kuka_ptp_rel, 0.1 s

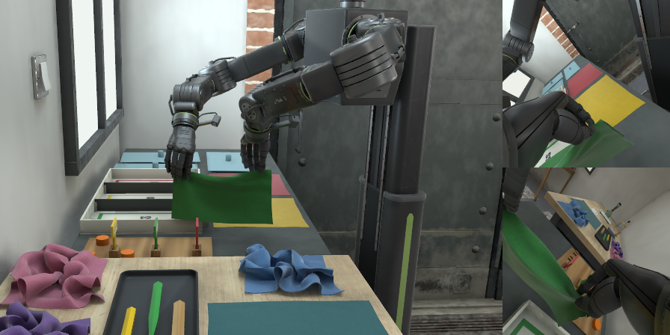R joints 65 16 -83 87 67 -49 -15, 501 92 156, 13 0 -99, 16 99 2, 0, tips 13 28 104, 21 38 104, 2 37 105, -10 38 102, -23 40 91. L joints 82 61 -109 129 98 -42 -42, 317 120 173, -6 -1 -100, 16 99 -2, 0, tips 12 -36 103, 18 -47 106, 4 -44 105, -11 -40 102, -23 -42 92. Torso joints 822. Base. Camera 681 1340 501, -26 -93 -25, -97 26 3

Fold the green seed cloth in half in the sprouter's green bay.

R: PTP_REL {A1 0.14, A2 0.87, A3 0.30, A4 -0.73, A5 0.96, A6 0.44, A7 -1.89}
L: PTP_REL {A1 0.42, A2 -2.31, A3 0.32, A4 -1.65, A5 0.66, A6 0.08, A7 0.69}
